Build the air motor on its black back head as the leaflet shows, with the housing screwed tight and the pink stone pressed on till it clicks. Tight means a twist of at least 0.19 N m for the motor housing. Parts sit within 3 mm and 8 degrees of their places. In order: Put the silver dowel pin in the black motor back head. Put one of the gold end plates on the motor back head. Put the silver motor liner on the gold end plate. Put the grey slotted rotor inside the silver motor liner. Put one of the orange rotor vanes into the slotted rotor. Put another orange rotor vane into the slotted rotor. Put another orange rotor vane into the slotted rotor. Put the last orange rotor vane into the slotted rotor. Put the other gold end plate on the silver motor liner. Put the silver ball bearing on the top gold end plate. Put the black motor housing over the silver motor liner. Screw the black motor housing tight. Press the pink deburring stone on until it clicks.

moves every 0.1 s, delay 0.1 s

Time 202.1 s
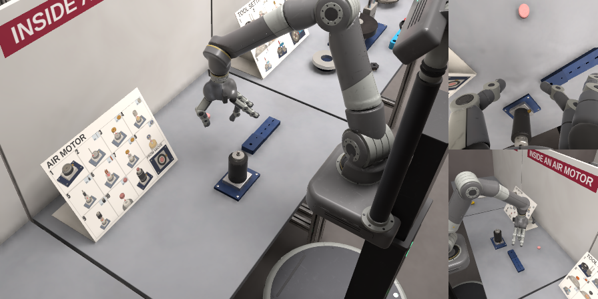C545 R497797584501600499595500530070t500452675i530623659m500545677r470623659e574677557

R483521546
R484523544
R485525543
R487527537
R489527529e488528521
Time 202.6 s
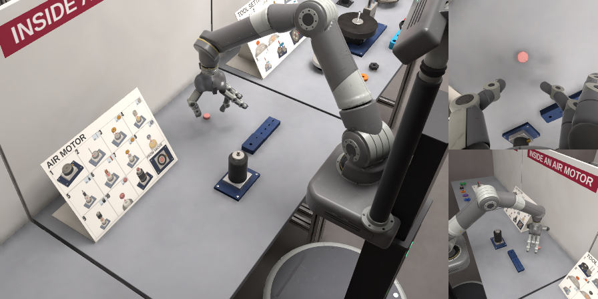C545 R489809609501600499595500530070t500452675i530623659m500545677r470623659e564693572

R492521517
R496515507
R498507501
hold
hold
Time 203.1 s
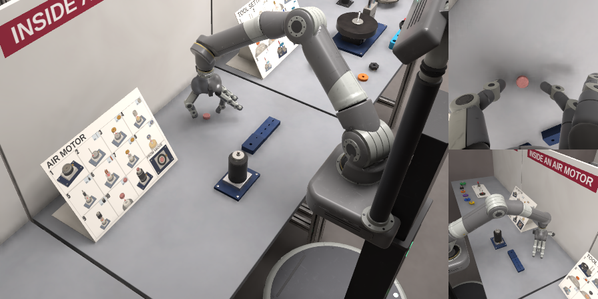C545 R486818616500600500595500530070t500452675i530623659m500545677r470623659e562699576

R500502500t500503494i500502498m500496493
R500505500t500508489m500489483
R500508499t500511483m500489484
R500509499t500511487m500490490
R500509500t500508492m500497497
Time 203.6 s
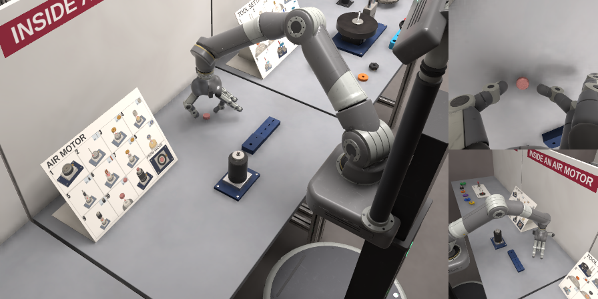C545 R486820616500600500595500530049t500461663i530622660m500534661r470623659e561700576

R500508500m500497500
R500507500t500502501m500499499
R500507500t500495508i500501499m500493498r500500499
R500506500t500493506i500503497m500499500r500502498
R500504500t500503498i500503497m500499500r500502498
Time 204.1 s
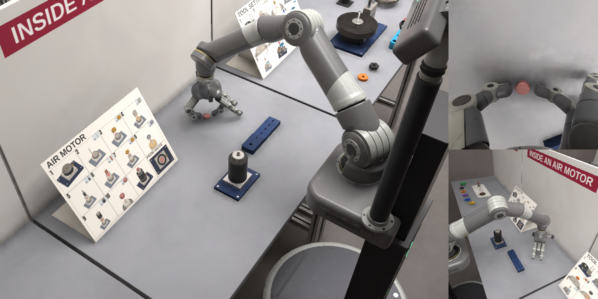C545 R486825616500600500595500530039t500466661i530621660m500528659r470621660e560702577

Rt500504495i500505496m500502501r500505496
hold
Rr500503497
Ri500501499
Rt500504500m500496500
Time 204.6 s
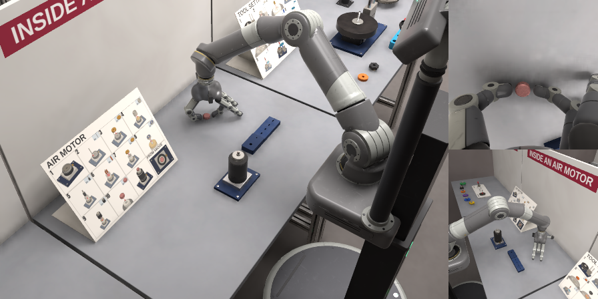C545 R486825616500600500595500530037t500468658i530625657m500529660r470625657e560703577

Rt500505500m500495500
Rm500495500
Rt500504500m500495500
Rm500495500
Rt500503500m500495500
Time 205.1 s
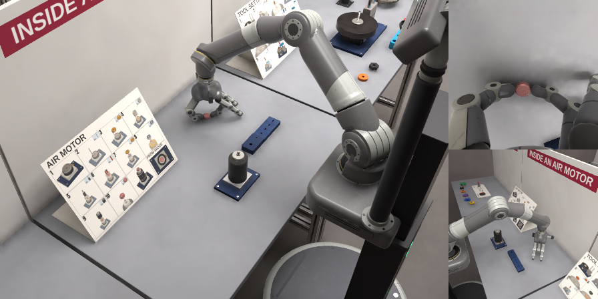C545 R486825616500600500595500530027t500473658i530625657m500523660r470625657e560703577

Rt500500499m500497499r500499501
Rt500505497i500495504m500490495r500494505
Rt500509495i500493506m500484491r500493506
Rt500511494i500493506m500482490r500493506
Rt500512495i500492506m500481491r500492506
Rt500512495i500492506r500492506
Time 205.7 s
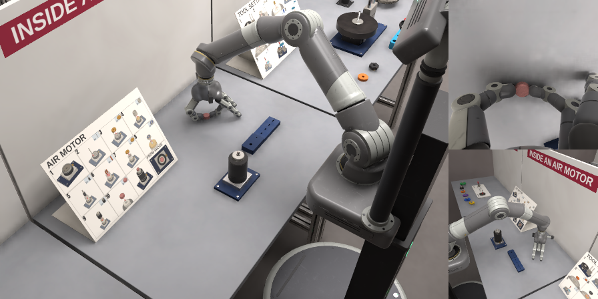C545 R486825616500600500595500530022t500475657i530618662m500519659r470618663e560703577

Ri500492506r500492506
Ri500492505r500492505
R500501500i500492505r500492505
R500501499i500492505r500492505
R499498499499499501500i500492505r500492505
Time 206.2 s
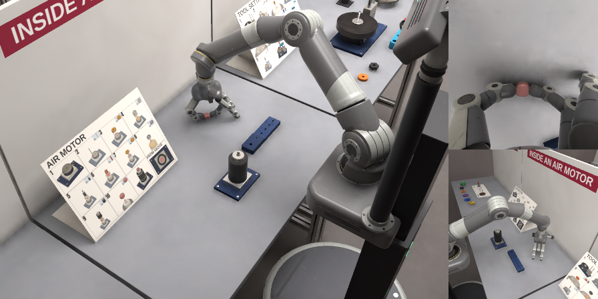C545 R487825616501600501595499530021t500475657i530610668m500519659r470611668e560702577

R499494498
R502485492i500492505r500492505
R506475483i500493504r500493504
R510468473
R513467465e519467479
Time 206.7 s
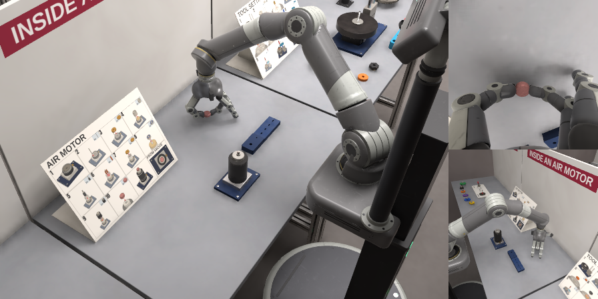C545 R488817610500600500595500531021t500475657i530600674m500519659r470600674e564693572

R514469461e520468477
R515471459e519470474
R515473458499500500500
R515475457
R515476456
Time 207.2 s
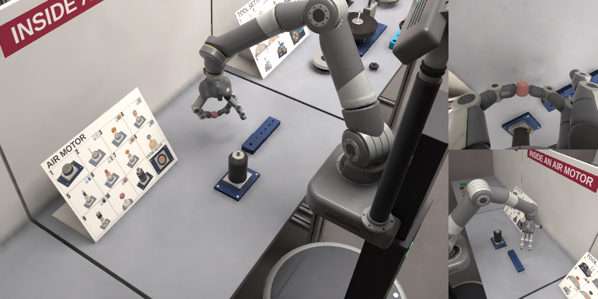C545 R496801588498600500595501531021t500475657i530599675m500519659r470599675e575676556

R515477455
R516478455
R516479454
R516481454
R516482453
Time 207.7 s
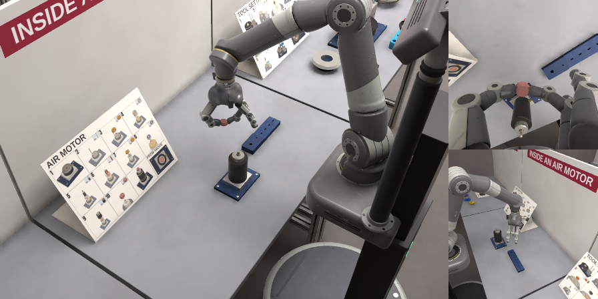C545 R505788564498600501595501531021t500475657i530599675m500519659r470599675e586664536

R516484453499500500500
R516487453
R515494457
R513500463
R508506476
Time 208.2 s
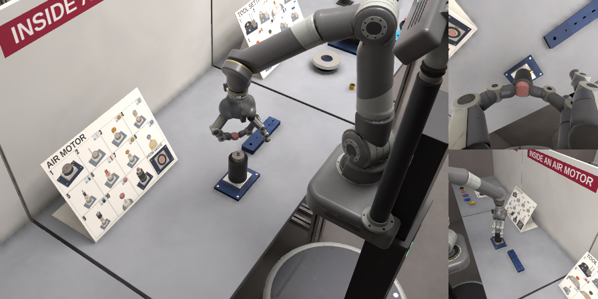C545 R513782539498600501595502530021t500475657i530599675m500519659r470599675e595659516

R504508488
R501506497
R500502499
hold
hold
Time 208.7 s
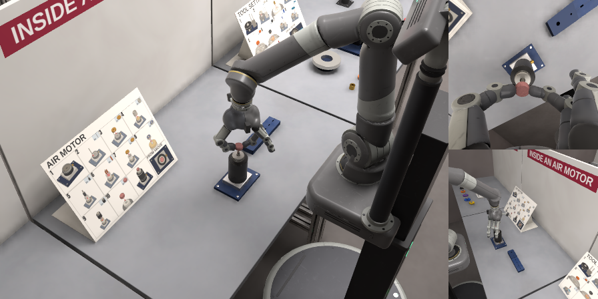C545 R515785534498600500595502531021t500475657i530599675m500519659r470599675e595659516

R500501501500500499500
R500503501
R500503501501500498500
R500503500
R500503500
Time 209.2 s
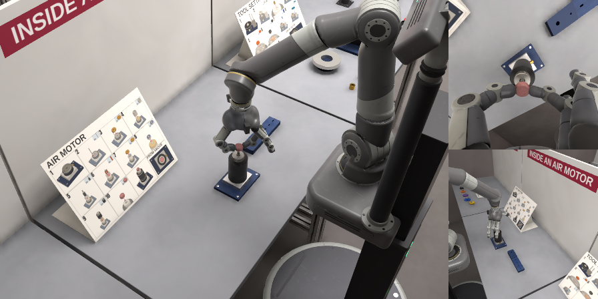C545 R515786534501600500595499531021t500475657i530599675m500519659r470599675e593660518

R501504500
R501504500
R500503500
hold
hold
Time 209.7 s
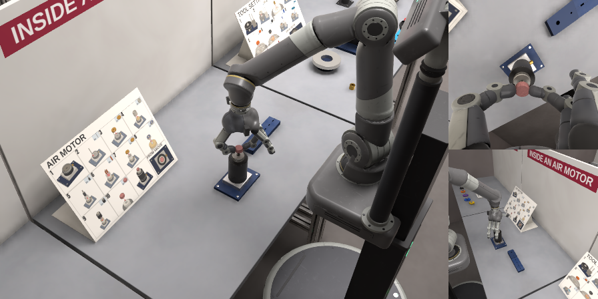C545 R515788534501600501595499531021t500475657i530599675m500519659r470599675e593660519

R500500500
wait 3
R500504500
R500508500
R500509500
R500508500
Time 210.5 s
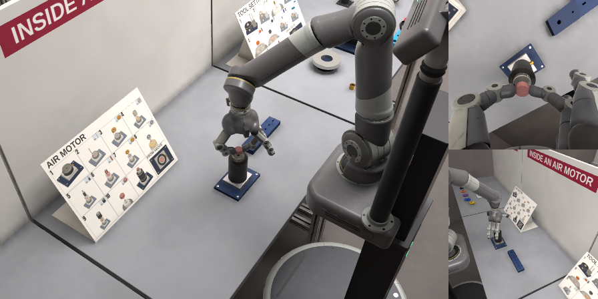C545 R515790534501600501595499530021t500475657i530599675m500519659r470599675e591660521

R500508500e496502510
R501510500
hold
R501507500
hold
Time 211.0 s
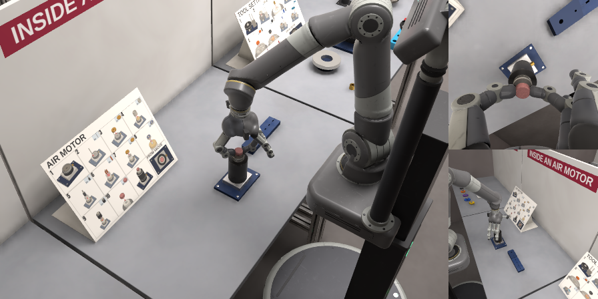C545 R515792534500600501595500530021t500476655i530599675m500520658r470599675e591661523

hold
R501503500
R501499500
R501497500
R501495500
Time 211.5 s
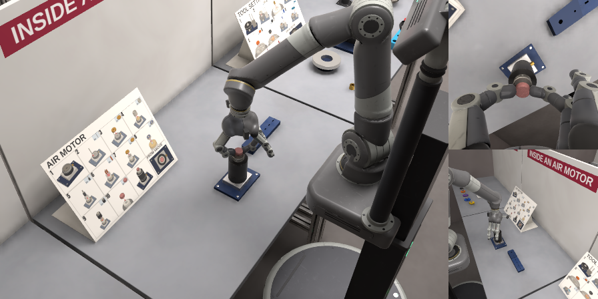C545 R515791534501600501595499531021t500476656i530599675m500520659r470599675e591661522

hold
hold
hold
R500499500t500506497m500490495r500499500
R500500500t500500499m500499500r500501500
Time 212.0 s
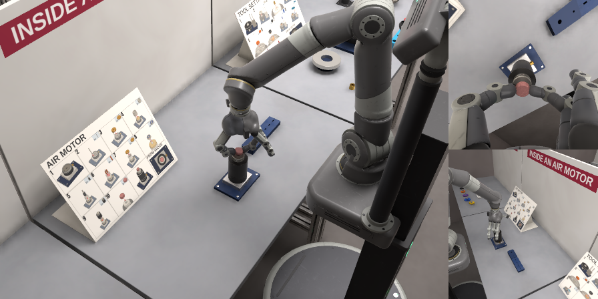C545 R515790534501600501595499531022t500475657i530599675m500520660r470598675e592660522

R500501500t500498500m500501500r500501500
R500501500t500497500m500502500
Rt500496500m500503499r500499500
R500499500t500492502i500507496m500509500r500506496
R500492500t500487505i500515491m500517506r500516490
